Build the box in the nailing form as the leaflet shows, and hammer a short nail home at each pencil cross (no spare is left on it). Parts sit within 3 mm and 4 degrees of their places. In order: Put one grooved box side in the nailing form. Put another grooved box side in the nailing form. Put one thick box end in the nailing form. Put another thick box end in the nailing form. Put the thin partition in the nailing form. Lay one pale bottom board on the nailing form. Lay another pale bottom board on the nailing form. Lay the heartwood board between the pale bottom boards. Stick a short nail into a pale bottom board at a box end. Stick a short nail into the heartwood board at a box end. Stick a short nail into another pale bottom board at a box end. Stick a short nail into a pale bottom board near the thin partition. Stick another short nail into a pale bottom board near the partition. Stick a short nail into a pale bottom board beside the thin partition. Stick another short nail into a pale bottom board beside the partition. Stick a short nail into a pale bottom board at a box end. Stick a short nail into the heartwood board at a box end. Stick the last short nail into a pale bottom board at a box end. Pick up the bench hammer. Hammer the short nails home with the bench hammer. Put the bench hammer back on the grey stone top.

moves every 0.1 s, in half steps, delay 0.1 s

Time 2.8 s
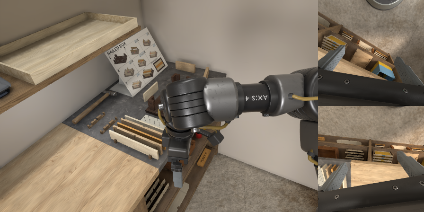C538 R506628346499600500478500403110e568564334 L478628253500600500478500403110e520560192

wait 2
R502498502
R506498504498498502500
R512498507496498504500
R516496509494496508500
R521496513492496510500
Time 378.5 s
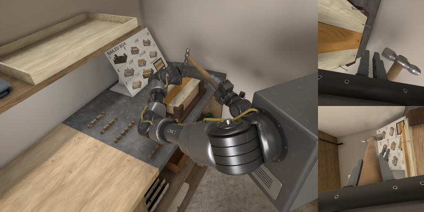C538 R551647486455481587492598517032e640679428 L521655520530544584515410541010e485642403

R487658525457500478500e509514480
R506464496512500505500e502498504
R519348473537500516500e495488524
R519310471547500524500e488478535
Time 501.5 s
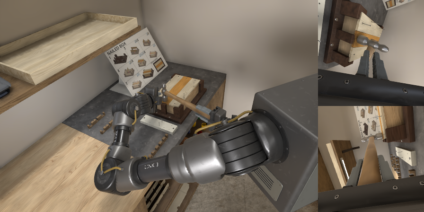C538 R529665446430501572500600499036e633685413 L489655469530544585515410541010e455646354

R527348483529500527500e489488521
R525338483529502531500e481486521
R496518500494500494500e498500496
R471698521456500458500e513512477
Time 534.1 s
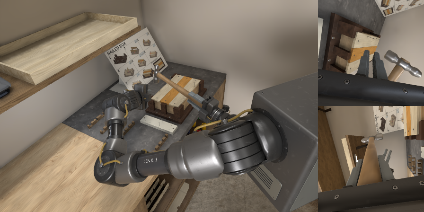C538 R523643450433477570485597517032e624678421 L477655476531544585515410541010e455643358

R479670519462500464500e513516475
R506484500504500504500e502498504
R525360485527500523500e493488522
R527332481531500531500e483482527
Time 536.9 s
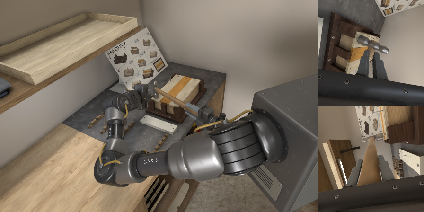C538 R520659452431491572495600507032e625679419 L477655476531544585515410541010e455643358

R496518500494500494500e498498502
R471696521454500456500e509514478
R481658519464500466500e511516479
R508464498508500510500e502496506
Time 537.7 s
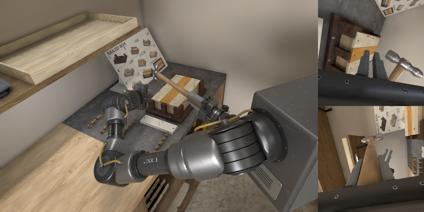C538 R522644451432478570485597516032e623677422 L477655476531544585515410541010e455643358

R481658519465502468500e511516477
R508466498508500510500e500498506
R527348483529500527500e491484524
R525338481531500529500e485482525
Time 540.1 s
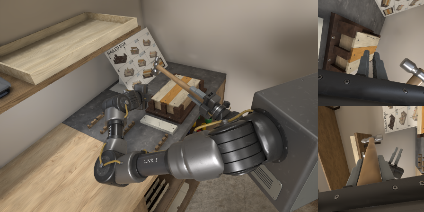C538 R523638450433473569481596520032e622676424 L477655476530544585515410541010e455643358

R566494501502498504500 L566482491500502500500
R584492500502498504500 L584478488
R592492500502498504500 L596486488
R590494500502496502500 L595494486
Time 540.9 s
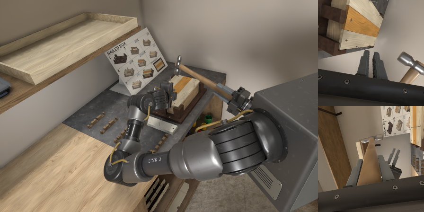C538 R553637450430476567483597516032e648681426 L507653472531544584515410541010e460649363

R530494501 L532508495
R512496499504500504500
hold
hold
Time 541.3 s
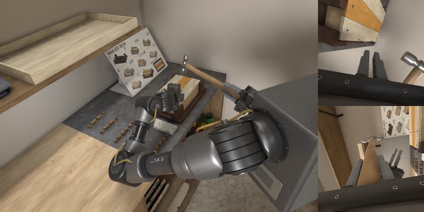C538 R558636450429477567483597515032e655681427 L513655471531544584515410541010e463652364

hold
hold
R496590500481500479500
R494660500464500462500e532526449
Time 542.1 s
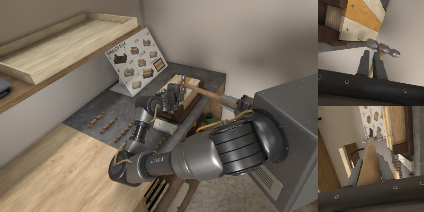C538 R557650451427494568496600504032e659684421 L513655471531544584515410541010e463652364

R500508498500500502500e506498502
R502624496473500471500e523508483
R502598498479500477500e519506485
R502470500511502512500e500498506
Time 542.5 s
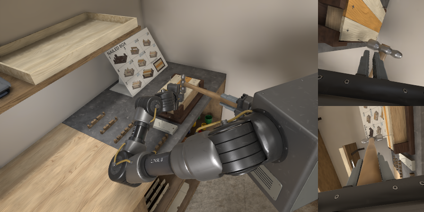C538 R557655450427500568500600499032e658684421 L513655471531544584515410541010e463652364

R500394502525500527500e481490521
R500390500527500531500e483490523
R500510498502500500500e508500502
R502624496473500471500e523510479
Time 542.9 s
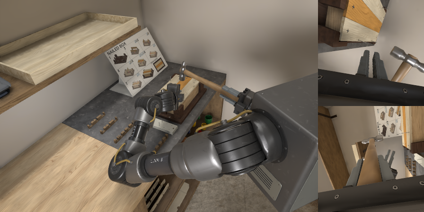C538 R557640451428482567486598512032e656684423 L513655471531544584515410541010e463652364

R502596496479500479500e519508483
R502470500511500512500
R500392504525500527500
R500388502527500531500
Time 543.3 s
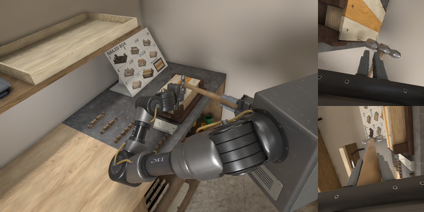C538 R557650451427494568496600504032e659685421 L513655471531544584515410541010e463652364

R500510498502500502500e506498502
R500624496475500471500e523508481
R502594498483500481500e521506485
R502466500515500517500e506496508
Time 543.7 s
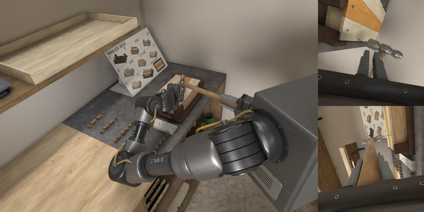C538 R557655450427500568500600500032e658684421 L513655471531544584515410541010e463652364

R502386500532500535500e489488525
R502380498534500537500e485486527
R500518498498500496500e504500498
R498644498462500458500e515512473
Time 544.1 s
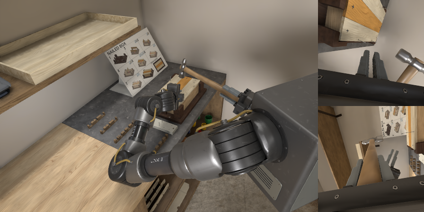C538 R557640451429477567483597515032e658683424 L513655471531544584515410541010e463652364

R500610500471500469500
R502468498511500514500
R504382500531500533500
R502374500536500538500e485488527
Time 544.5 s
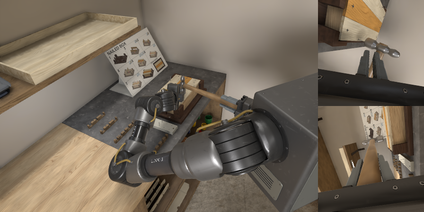C538 R557651451427493568495600505032e660684421 L513655471531544584515410541010e463652364

R500510500500500500500e504498504
R498642498462500460500e515510477
R500612498471500469500
R502468498511500512500
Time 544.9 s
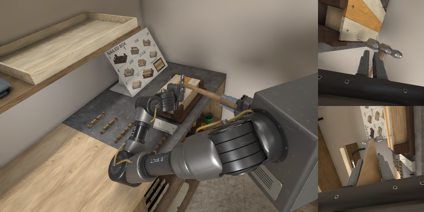C538 R557656451427500568500600500032e659684422 L513655471531544584515410541010e463652364

R502382500531500533500
R502374500536500538500e485488529
R500512498500500500500e504498504
R500640498462500460500e517510477
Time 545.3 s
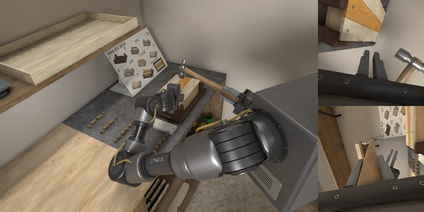C538 R557639451429476566482597517032e658683423 L513655471531544584515410541010e463652364

R508600494471500469500e513512473
R516446489511500514500e500502498
R521352487534500537500e489494515
R521328487542500546500e483488527
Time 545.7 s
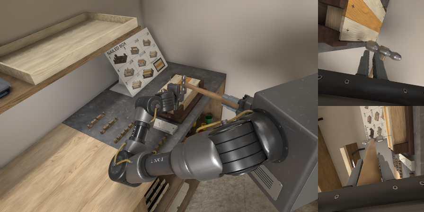C538 R559648450427492568494600505032e659685421 L513655471531544584515410541010e463652364

R516384489531500533500
hold
R502490498
hold
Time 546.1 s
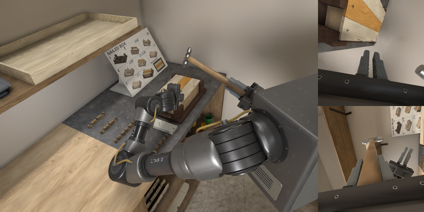C538 R561630448430470565478595521032e656683424 L513655471531544584515410541010e463652364

hold
R502494502504502506500
R498520506498504500500
R475646517471504469500e513510473
R455754522447502442500e519512473
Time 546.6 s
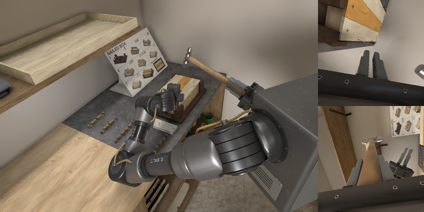C538 R562630449431470566478596520032e656684423 L513655471531544584515410541010e463652364

R477660513466500465500e520504489
R512462499511498514500e513494511
R536346490529498533500e499490522
R534330491534498539500e491488528
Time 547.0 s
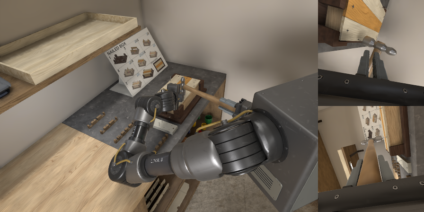C538 R557656451428495569497600503031e660685420 L513655471531544584515410541010e463652364

R496516502498498498500e506496506
R465698514460498454500e516504489
R474658511470500465500e513506487
R508464498511502512500e502498502 L500500502
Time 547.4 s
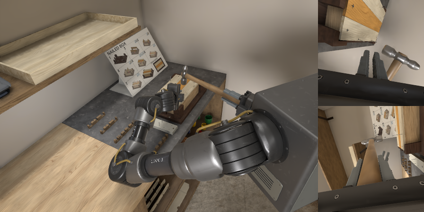C538 R558654451427496568497600503032e660684422 L513655471531544584515410541010e463652364

R529346487529500533500e488496511
R529330485534500541500e485492517
R496514498502500502500e506500502
R465698514462500456500e513506487
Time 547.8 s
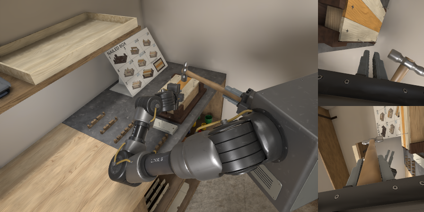C538 R560642450428484568487599511032e658684423 L513655472531544584515410541010e463652365

R474660511468500463500e513506485
R508464500508500510500e500498502
R529346487529500533500e488494511
R529330485536500540500e483492517
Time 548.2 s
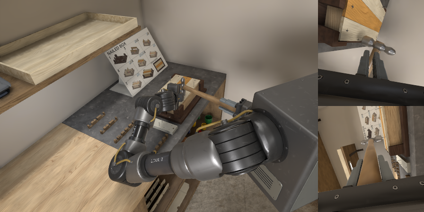C538 R557656451427496568498600503032e661684422 L513655472531544584515410541010e463652365

R496518498502500502500e506498502
R465698514460500454500e511506487
R475658513468500463500
R508468500506500510500
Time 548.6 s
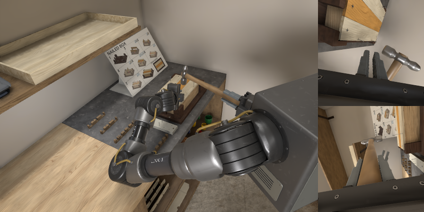C538 R557654450427494568496600504032e660684422 L513655471531544584515410541010e463652365

R529348487529500533500e490496510
R529332485534500541500e481494517
R494514498502502502500e500500502
R465698514460500456500e511506487
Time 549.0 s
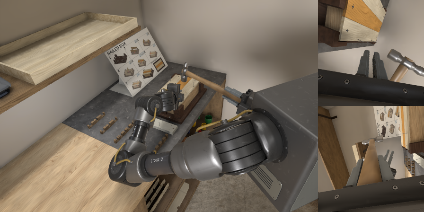C538 R560638449429478567483598514032e658684423 L513655472531544584515410541010e463652365

R474656511468500463500e511504487
R508468498508500510500e504498502
R531346487531500533500e490496510
R529332487534500541500e485494517
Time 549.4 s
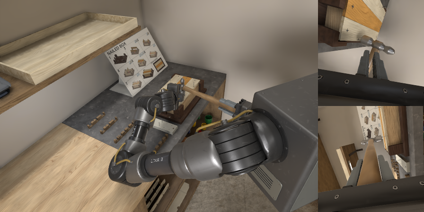C538 R557656451427496568497600503032e660684422 L513655472531544584515410541010e463652365

R494518500498500498500e502500500
R463700514460500456500e511504485
R474656511470502465500e513506487
R510466498509502512500e502498502
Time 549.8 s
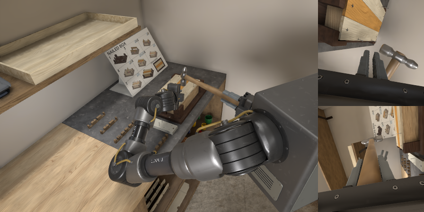C538 R557654450427495568497600503032e659684422 L513655471531544584515410541010e463652365

R531348487529500533500e490496510
R533308485540500546500e483490521
R523366485534500537500e491490522
R512440493515500517500e495494512
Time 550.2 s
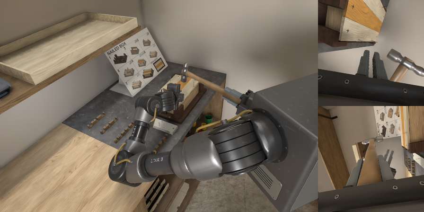C538 R560638449429477567483597515032e658684423 L513655471531544584515410541010e463652365

hold
hold
hold
hold
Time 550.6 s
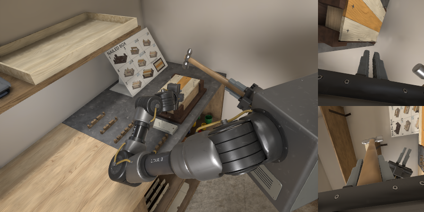C538 R562631448431470566477595520032e657683424 L513655472531544584515410541010e463652365

R504498504
R502524510500500498500
R479650521473500467500e530502493
R459756524449500440500e525508485
R476660511468500463500e513506487
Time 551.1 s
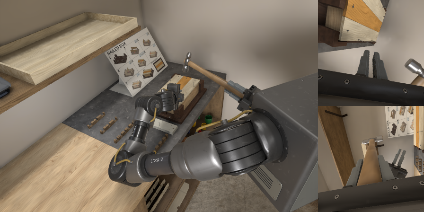C538 R560640450429479567484598514032e660683424 L513655471531544584515410541010e463652365

R508464496511500512500e502500502
R529344485529500533500e488496511
R529332487532500537500e481492517
R494516500496500496500e498500498
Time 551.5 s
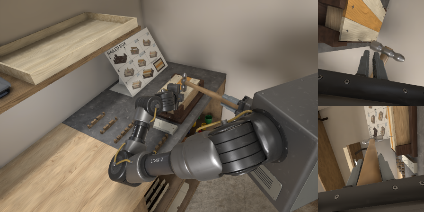C538 R559653451427490568493600507032e661683424 L513655472531544584515410541010e463652365

R465698514458500454500e507506486
R474660511466500463500
R508470498506500508500
R529358487525500527500e490496508
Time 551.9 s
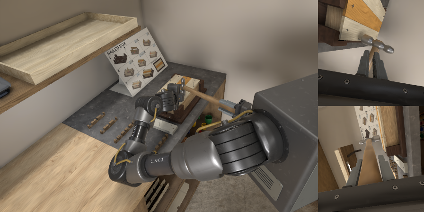C538 R556661452427496569497600502033e661684423 L513655471531544584515410541010e463652365

R527344487530500535500
R492522500500500500500e502498502
R463702514460500454500e508504490
R476656511470500465500e510504490
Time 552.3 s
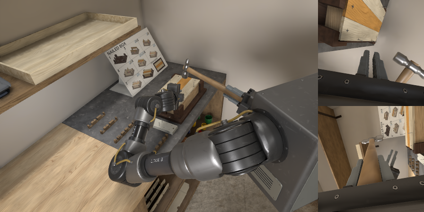C538 R560643450428482567486598512032e660683424 L513655471531544584515410541010e463652365

R510464498508500510500e502500502
R530350489525500527500e488498511
R528340489525500531500e481494513
R494520500494500494500e496500498
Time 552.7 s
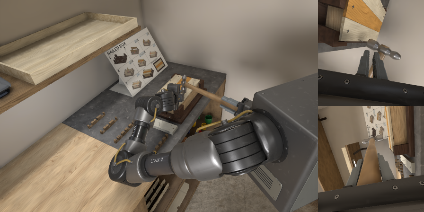C538 R559651451428487568491599509032e661684423 L513655472531544584515410541010e463652365

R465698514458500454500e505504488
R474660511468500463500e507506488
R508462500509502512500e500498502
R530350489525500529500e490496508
